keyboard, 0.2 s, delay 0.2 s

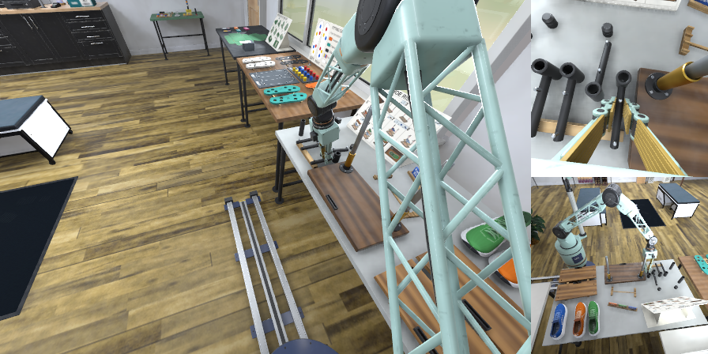R 316 691 754, 29 95 10, 31 0 -95, 18. Base. Head 37 48. Camera 731, 0 74 67, 100 0 0

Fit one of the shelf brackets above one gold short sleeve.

> a11 r31 s11 x18
